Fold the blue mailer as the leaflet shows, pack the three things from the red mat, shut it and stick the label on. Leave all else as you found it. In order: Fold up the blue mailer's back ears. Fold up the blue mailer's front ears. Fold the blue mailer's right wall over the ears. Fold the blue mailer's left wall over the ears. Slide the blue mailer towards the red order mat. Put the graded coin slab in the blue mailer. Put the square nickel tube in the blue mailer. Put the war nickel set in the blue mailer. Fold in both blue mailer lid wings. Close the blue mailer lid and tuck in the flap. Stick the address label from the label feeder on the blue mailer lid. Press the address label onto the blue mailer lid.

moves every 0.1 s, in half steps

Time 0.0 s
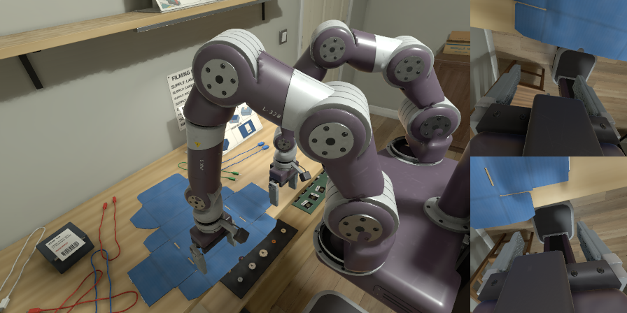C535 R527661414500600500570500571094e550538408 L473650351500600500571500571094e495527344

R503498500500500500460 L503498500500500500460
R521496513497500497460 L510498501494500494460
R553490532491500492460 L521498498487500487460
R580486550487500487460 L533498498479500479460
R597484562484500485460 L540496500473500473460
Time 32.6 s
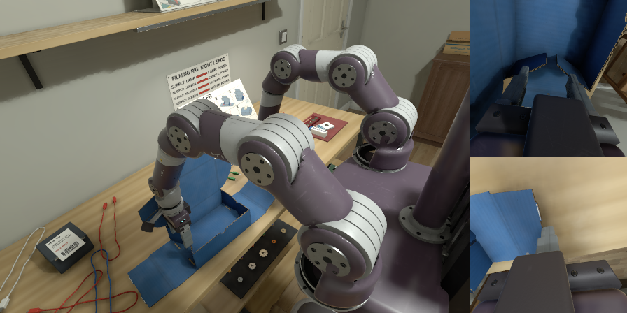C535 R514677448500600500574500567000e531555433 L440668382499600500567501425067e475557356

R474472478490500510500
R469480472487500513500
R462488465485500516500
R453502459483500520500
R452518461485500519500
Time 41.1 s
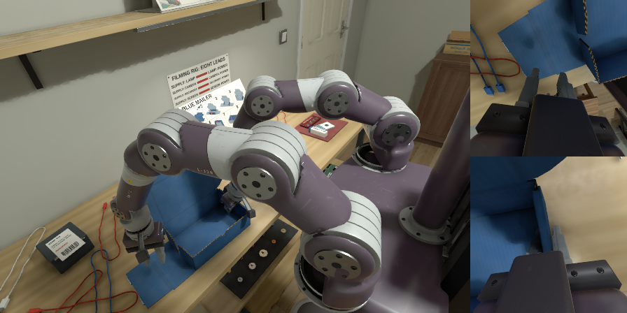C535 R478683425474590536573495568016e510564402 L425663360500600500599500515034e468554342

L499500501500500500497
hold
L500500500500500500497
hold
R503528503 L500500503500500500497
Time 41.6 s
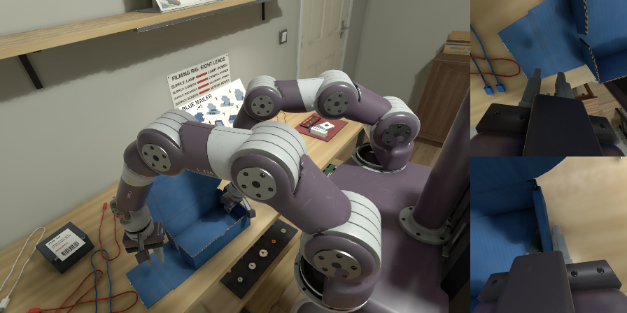C535 R478683425474590536573495568016e510564402 L425663359500600500599500515025e468554342

hold
R503530503 L499500501500500500497
hold
L499500501500500500497
hold
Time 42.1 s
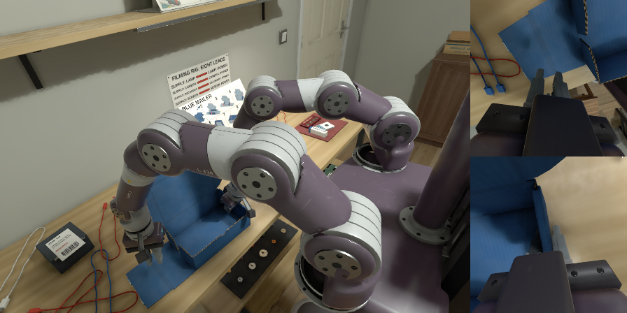C535 R478683425474590535573495568016e510565402 L425663359500600500599500515019e467554342

L501500501500500500497
hold
L499500501500500500497
hold
L499500501499500499497
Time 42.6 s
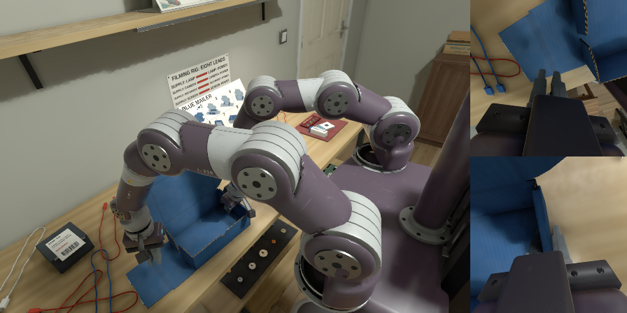C535 R478683425474590535573495568016e510565402 L425663359500600500599500515009e468554342

hold
L500500503500500500497
hold
R501524504510500504490 L499500501500500500497
R501508504 L499500501
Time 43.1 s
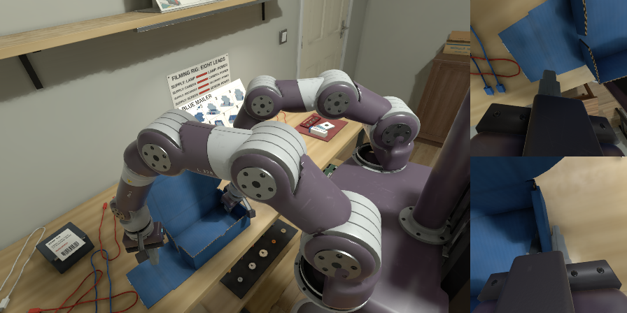C535 R478683425473590535574496567014e510564402 L425663360500600500599500515000e468554342

R501496504510498501493
R501494504510498501493
R503496503511498503493
R504500501510500501500
hold
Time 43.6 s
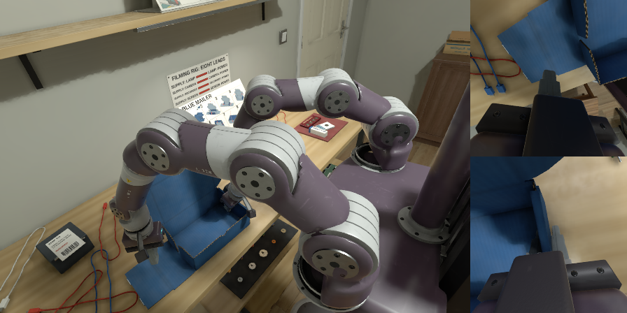C535 R477682425471589536573496568014e510564401 L425663360500600500599500515000e468554342

hold
R506502503
hold
hold
R506506503506500497509
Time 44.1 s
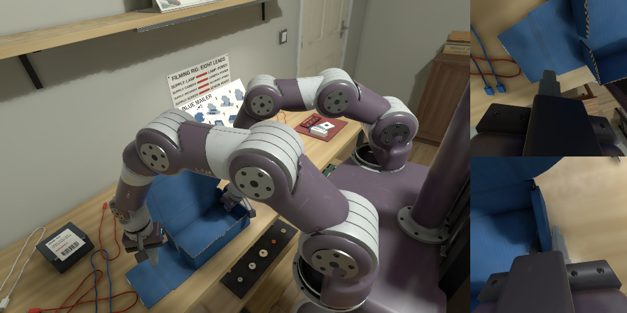C535 R477682425471589536573496568014e511564401 L425663360500600500599500515000e468554342

R506508503
R506514503
R506518500507500501509
R506520500
R507524499
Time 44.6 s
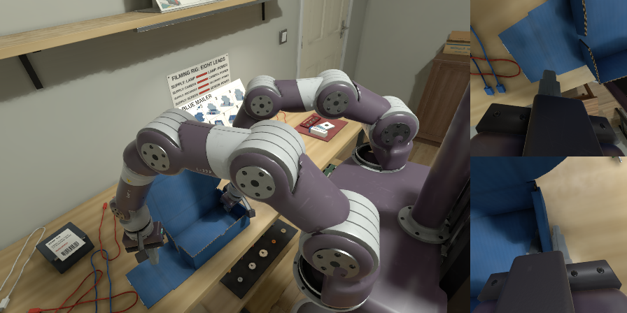C535 R477683426473589536573494568016e510564401 L425663360500600500599500515000e468554342

R507526499
R507528499
R506528500
R506528500
hold
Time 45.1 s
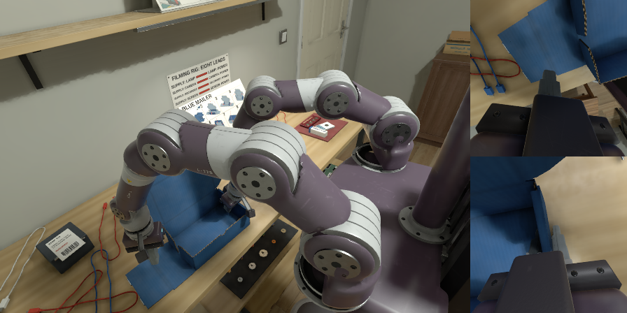C535 R477683426474590535573495568016e510565402 L425663360500600500599500515000e467554342

hold
hold
hold
hold
R506510500510500504490
R506496500
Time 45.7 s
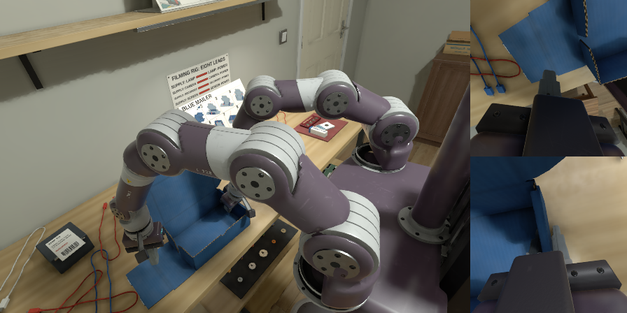C535 R478683425473590535573495568015e510564402 L425664360500600500599500515000e468554342

R504494501
R503496503508500500493
R504500501507500499493
R504502501507500499493
hold
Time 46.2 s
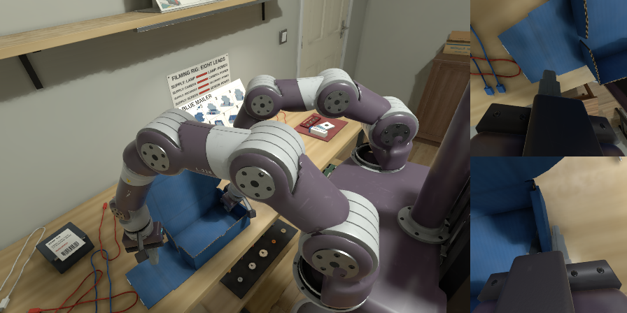C535 R478682425472589536573496568014e510564401 L425663360500600500599500515000e468554342

hold
hold
R506500503
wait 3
R506504503507500499506
R506508503
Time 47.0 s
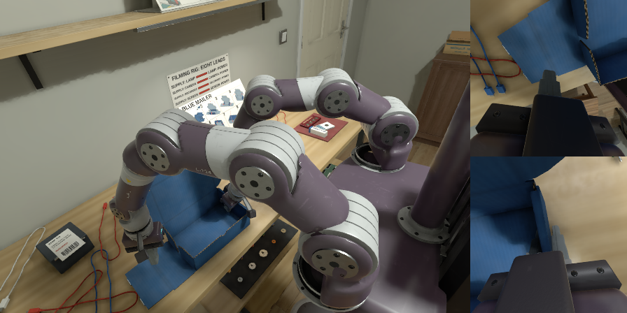C535 R478682425472589536573495568015e510564401 L425663360500600500599500515000e468554342

R506512503
R504518501
R504520501
R506522500
R507524501
